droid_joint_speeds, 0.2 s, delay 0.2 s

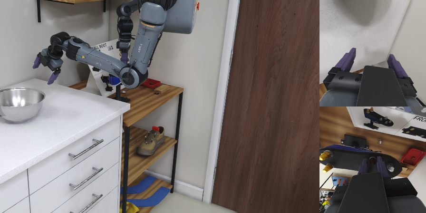R joints 64 81 -95 120 -65 -18 120, 304 -404 208, 0 0 -100, 7 -100 0, 27. L joints 9 -8 -14 98 1 -75 83, 575 61 243, 52 -22 -83, 78 -27 56, 94. Torso joints 610. Base. Camera -171 1634 787, 11 -92 -37, -99 -15 7

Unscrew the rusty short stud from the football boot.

[0.00, 0.00, 0.00, 0.00, 0.00, 0.00, 0.00, 1.00, 0.00, 0.00, 0.00, 0.00, 0.00, 0.00, 0.00, 0.00, 0.000, 0.000, 0.000, 0.00]
